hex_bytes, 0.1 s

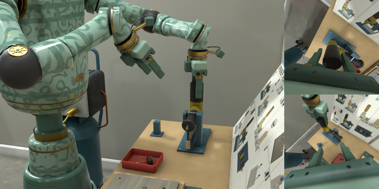R 27 250 984, 54 76 36, 56 -1 -83, 56. L 184 370 1145, -1 100 1, 4 1 -100, 60. Base. Camera 1337, -1 31 95, 100 3 0

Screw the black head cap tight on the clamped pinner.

8008008008008008007CA7FD804803800800800D15800800800
